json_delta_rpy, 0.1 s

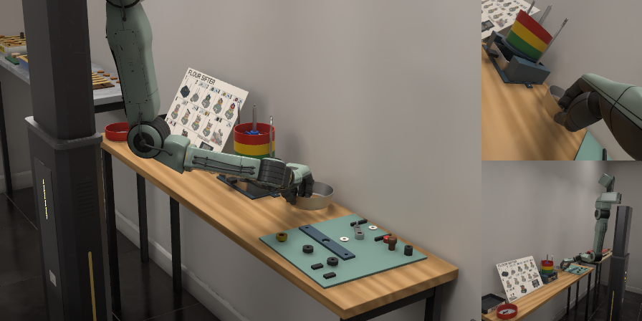R 521 -128 57, 36 22 -91, 78 47 42, 0, tips 21 48 148, 27 68 150, 5 63 149, -16 66 145. Base. Camera -748 -1855 966, 50 79 -35, 85 -53 0

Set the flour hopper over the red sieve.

{"arm": {"position": {"x": -0.1, "y": 0.6, "z": 6.8}, "rotation": {"roll": 0.0, "pitch": 0.1, "yaw": -0.2}}}
